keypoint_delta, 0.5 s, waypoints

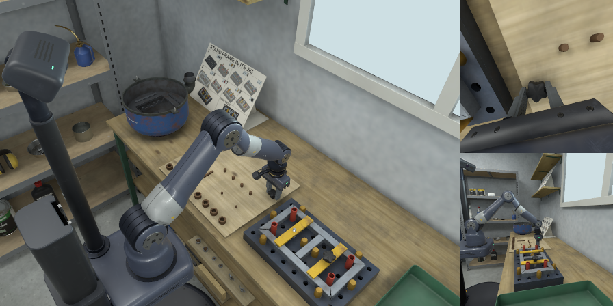R 178 1135 975, 0 100 0, -64 0 77, 37. Base. Camera 1169, 0 68 73, 100 -1 0

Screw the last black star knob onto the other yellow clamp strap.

R506420473478499530524499471 B500500500
